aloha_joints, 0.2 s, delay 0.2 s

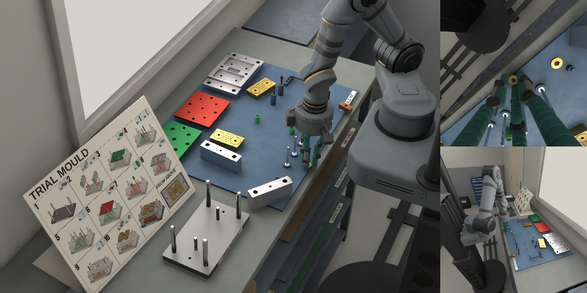R joints 62 -117 28 138 -4 16 53, 280 72 22, 0 0 -100, 3 100 0, 18. Torso joints 782. Base. Camera -127 1411 1331, 34 -66 -67, -89 -45 -1
[1.081, -2.046, 0.496, 2.409, -0.067, 0.274, 0.923, 0.14, 0.782, 0.000, 0.000, 0.000]

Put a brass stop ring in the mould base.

[1.037, -2.022, 0.413, 2.391, -0.097, 0.389, 0.914, 0.06, 0.782, 0.000, 0.000, 0.000]
